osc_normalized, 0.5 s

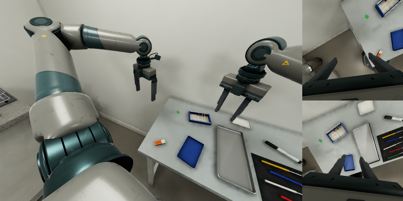R 575 73 229, -1 -1 -100, -15 -99 1, 57. L 432 457 209, 0 0 -100, 0 -100 0, 128. Base. Camera 114 65 567, 53 57 -63, 73 -68 0

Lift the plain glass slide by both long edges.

[-0.020, 0.383, -0.390, 0.003, -0.010, -0.531, 0.30, 0.000, 0.002, -0.001, 0.000, 0.000, 0.000, -1.00, 0.000, 0.000, 0.000]
